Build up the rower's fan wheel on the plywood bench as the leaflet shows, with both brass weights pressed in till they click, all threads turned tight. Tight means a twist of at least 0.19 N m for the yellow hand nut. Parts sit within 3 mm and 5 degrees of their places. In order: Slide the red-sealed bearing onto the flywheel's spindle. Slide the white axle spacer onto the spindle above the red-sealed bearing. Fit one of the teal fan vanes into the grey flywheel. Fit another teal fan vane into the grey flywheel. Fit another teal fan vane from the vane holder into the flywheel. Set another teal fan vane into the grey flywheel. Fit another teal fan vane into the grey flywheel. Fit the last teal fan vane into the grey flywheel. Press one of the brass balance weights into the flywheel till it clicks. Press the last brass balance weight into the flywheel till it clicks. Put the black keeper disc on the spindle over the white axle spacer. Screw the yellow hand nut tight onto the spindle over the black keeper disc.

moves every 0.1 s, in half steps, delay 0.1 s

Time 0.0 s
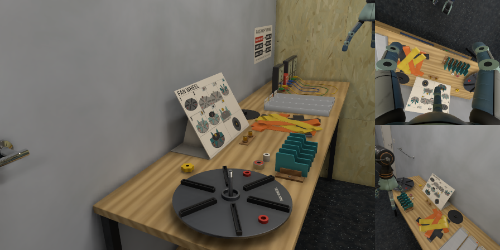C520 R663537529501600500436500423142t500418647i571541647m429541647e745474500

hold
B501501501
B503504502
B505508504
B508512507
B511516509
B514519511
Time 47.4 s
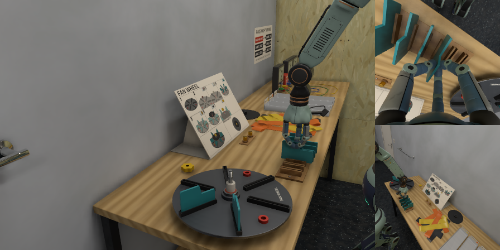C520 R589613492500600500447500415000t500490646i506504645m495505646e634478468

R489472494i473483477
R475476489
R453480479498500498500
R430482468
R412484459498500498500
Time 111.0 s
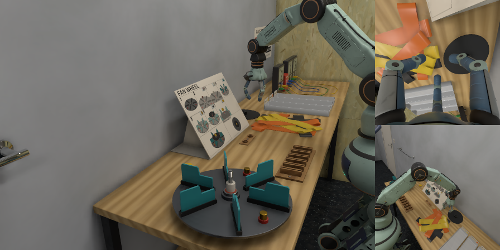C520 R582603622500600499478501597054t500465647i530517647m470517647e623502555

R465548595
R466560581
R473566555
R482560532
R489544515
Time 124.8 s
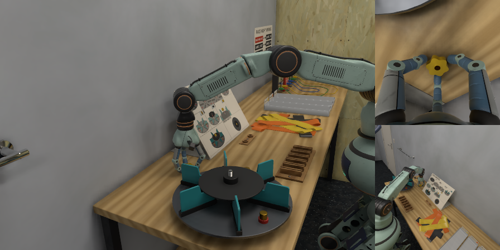C520 R493631494500600500404500529047t500468647i527515647m472516647e575540500

Rt500506500m504497500
Rt500505500i498499500m501499500
Rt500503498i495497498m505497498
Rt500508496i488493495m512494495
R500500500t500513494i483490491m518490492
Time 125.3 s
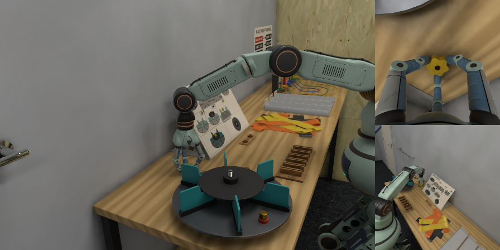C520 R493631494500600500404500529042t500472647i524514647m474515647e575540500

R500492500i483490492
R500484498t500512496m516491493
R503476495500492500500i484491493
R506472489500480500500
R513468477500460500500
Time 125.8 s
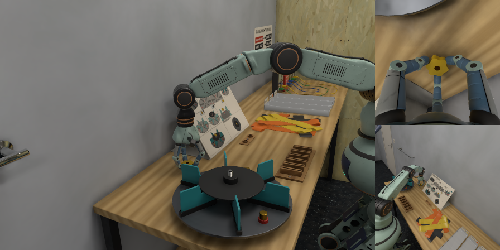C520 R493626493500600500402500522040t500472646i523513646m475514646e576537499

R520464467502440500500
R522462461502426500500
R525460456500418500500
R525460454500414500500
R527458453500412500500
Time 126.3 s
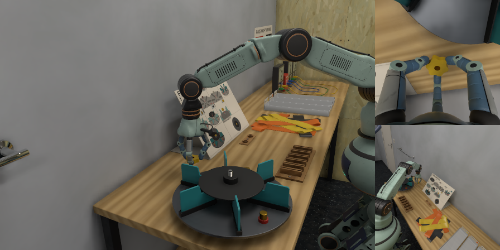C520 R499617483499600500408499462040t500472646i523513646m475514646e580527495

R527458453502412500500
R527458451502412500500
R527462451502412498500
R527462451500412498500
R527466453500414500500
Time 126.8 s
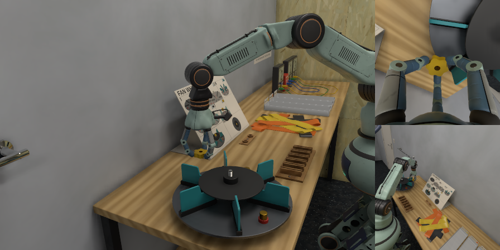C520 R506606470500600500467500406040t500472646i523513646m475514646e586517490

R527468453500412500500
R527474453502412500500
R527480453502414500500
R527484451500414500500
R527488453500412498500
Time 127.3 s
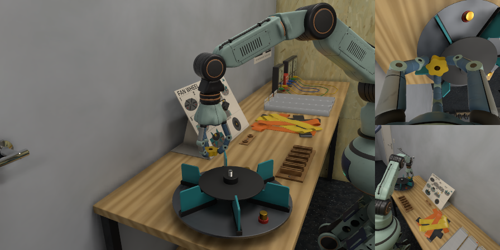C520 R513598457500600500548500412040t500472646i523513646m475514646e592511485

R525492454500412500500
R525494452500412500500
R527496453500414500500
R527498453500414500500
R524500458500422500500
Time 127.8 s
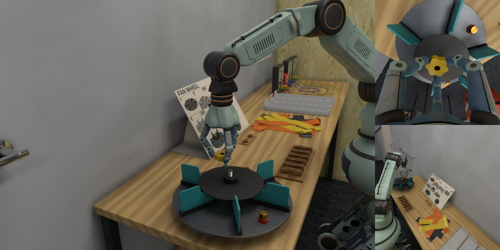C520 R521597443500600500599500485040t500472646i523513646m475514646e596508478

R519504465500434500500
R513506475500452500500
R509506486500472500500
R505506493500488500500
R502506498
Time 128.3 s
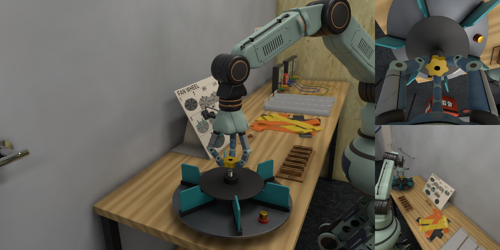C520 R524598437500600500597500524040t500472646i523513646m475514646e597508476

hold
R498502500
hold
hold
R500500500500498500500
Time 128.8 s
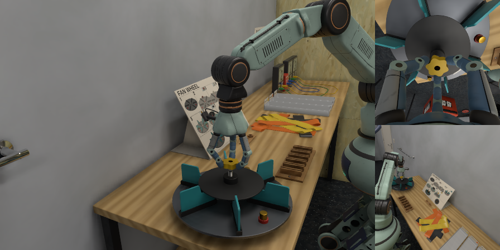C520 R524599437500600500597500524040t500472646i523513646m475514646e597508476

hold
hold
R500506502
R500512502498500498500
R500514502
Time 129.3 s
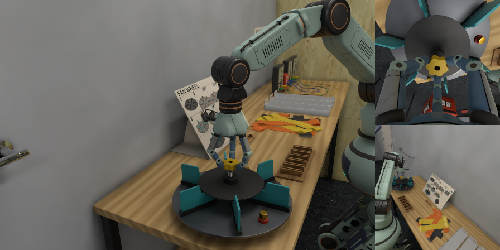C520 R524600437500600500597500525040t500472646i523513646m475514646e597508476

R500512502
R500512500
R502512500i485490493m517492493
R500510500
R500508500
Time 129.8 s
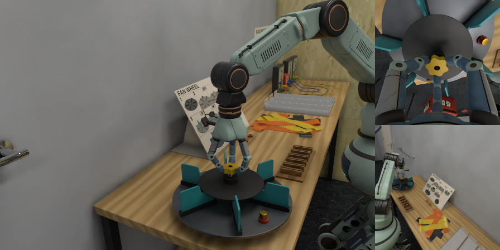C520 R524603437501600499597500525040t500472646i524513646m475514646e596509476

hold
hold
R502504500500550500500
R502504500502600500500
R502504500500616500500t500513495i484492494m515492494
R500504500500620500500
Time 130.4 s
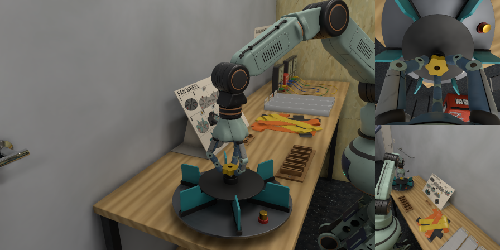C520 R524603437500600500599500489040t500472646i524512646m476514646e596509475

R500502500500620498500
R500504500498620498500
R500504500498618500500
R500504502500618498500
R500504500500616498500
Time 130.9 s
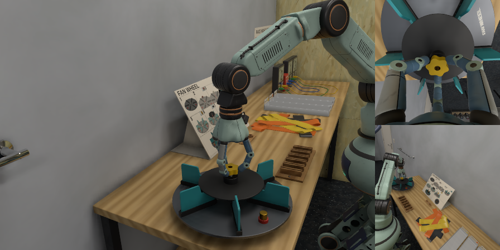C520 R524603437499600500522500402040t500472646i524513646m476515646e596509475

R500504500500618500500i484492493m515490493
R500504502498618500500
R500504502498618500500
R500502502500618498500
R500502502500618498500
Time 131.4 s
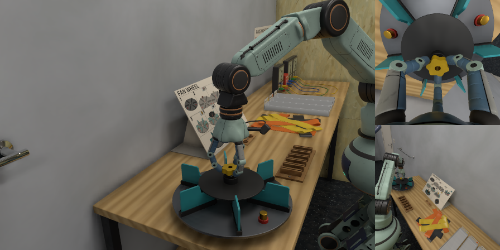C520 R524603436499600500430499429040t500473646i524514646m476515646e596509475

R500504502498618500500
R500504502498618500500
R500502502500620498500
R500502502500618498500
R500504502500618498500
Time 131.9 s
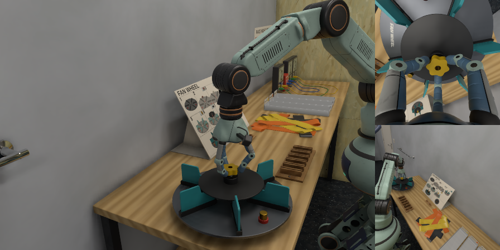C520 R524603436500600500405500532040t500473646i525513646m476515646e596509475

R500502502500618500500
R500502502500618500500i482493493m513489494
R500504502498620500500
R503504503498620498500
R502502502500616498500
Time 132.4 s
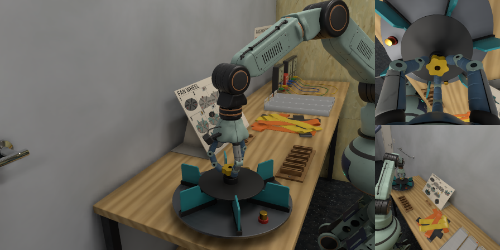C520 R524604436499600500488500599040t500472646i524513646m476514645e596509475

R502502502500618498500
R502502502500610500500
R502502502500568500500
R502502500500526500500
hold
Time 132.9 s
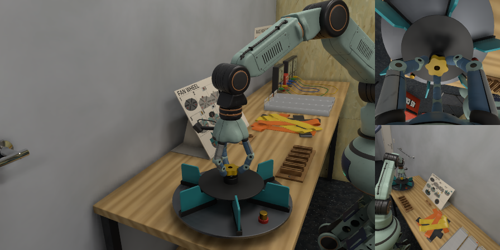C520 R524604437499600500574500568040t500472646i523513646m475513646e596509475

hold
R502500500t500510497i488495496m511494496
R502498500t500503499i496498499m504498499
Rt500499500i501501500m499500500
R502498500500492500500t500497500i503502500m497501500
R502500500500454500500t500496500i504503500m496502500
R500500500500412500500
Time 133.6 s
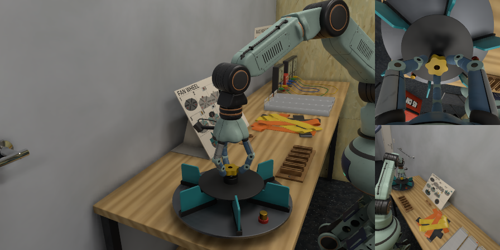C520 R524603437500600500570500571045t500469646i526514646m473514646e596509475

R498500500500394500500i502501500m498501500
R500500500502392500500i502501500m499501500
R500500500502390500500t500499500i502501500m499501500
R500500500500390500500m499502500
R500500500500390500500t500499500i501501500
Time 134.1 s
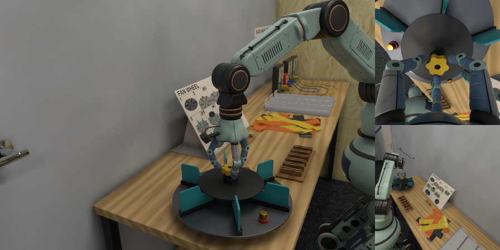C520 R524603437500600500477500597052t500466646i529516646m470516646e596509475

R500500502500392502500
R500500500500392502500
R500500500502390500500
R500500500502390500500
R500500500500390500500
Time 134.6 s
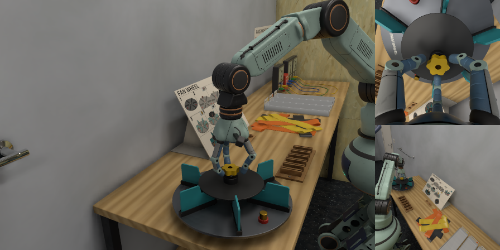C520 R524603437500600500405500530054t500465646i530517646m470517646e596509475

R500500500500392500500
R500500500502392502500
R500500500502390502500
R500500500502390500500
R500500500500392500500
